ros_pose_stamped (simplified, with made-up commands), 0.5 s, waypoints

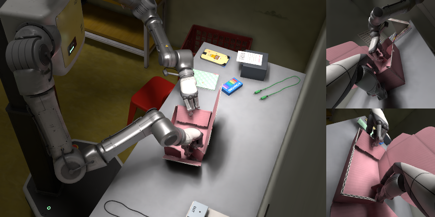R 601 -142 881, 26 -7 -96, 54 84 8, 0, tips 18 43 123, 20 57 123, 7 49 67, -11 46 60. L 562 43 888, 28 -36 -89, -21 88 -43, 12, tips 17 -33 122, 17 -77 124, 7 -46 71, -11 -43 71. Base. Camera 620 -1074 2152, -10 66 -74, 98 19 3
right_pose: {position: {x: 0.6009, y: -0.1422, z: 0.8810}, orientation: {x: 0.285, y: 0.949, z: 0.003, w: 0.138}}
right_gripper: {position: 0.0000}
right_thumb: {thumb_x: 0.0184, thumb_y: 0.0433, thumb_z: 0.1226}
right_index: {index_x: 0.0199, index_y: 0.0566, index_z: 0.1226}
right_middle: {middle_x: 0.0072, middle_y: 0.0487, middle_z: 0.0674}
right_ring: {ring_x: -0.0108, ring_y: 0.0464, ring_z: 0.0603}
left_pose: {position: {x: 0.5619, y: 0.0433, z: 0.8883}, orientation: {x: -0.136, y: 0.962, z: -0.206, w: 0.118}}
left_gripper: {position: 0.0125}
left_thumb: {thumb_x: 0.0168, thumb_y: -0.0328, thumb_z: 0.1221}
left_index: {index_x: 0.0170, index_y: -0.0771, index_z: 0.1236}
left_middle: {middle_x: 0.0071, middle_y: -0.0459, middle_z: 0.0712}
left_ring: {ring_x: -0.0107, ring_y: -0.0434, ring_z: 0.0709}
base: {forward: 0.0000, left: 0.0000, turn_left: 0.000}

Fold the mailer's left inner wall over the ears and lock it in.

right_pose: {position: {x: 0.6019, y: -0.1408, z: 0.8802}, orientation: {x: 0.282, y: 0.949, z: 0.006, w: 0.138}}
right_gripper: {position: 0.0010}
right_thumb: {thumb_x: 0.0195, thumb_y: 0.0678, thumb_z: 0.1104}
right_index: {index_x: 0.0248, index_y: 0.0338, index_z: 0.1048}
right_middle: {middle_x: 0.0072, middle_y: 0.0486, middle_z: 0.0674}
right_ring: {ring_x: -0.0118, ring_y: 0.0465, ring_z: 0.0607}
left_pose: {position: {x: 0.5613, y: 0.0378, z: 0.8693}, orientation: {x: -0.136, y: 0.966, z: -0.192, w: 0.108}}
left_gripper: {position: 0.0000}
left_thumb: {thumb_x: 0.0178, thumb_y: -0.0406, thumb_z: 0.1200}
left_index: {index_x: 0.0179, index_y: -0.0696, index_z: 0.1216}
left_middle: {middle_x: 0.0072, middle_y: -0.0480, middle_z: 0.0683}
left_ring: {ring_x: -0.0107, ring_y: -0.0435, ring_z: 0.0656}
base: {forward: 0.0004, left: -0.0009, turn_left: 0.000}
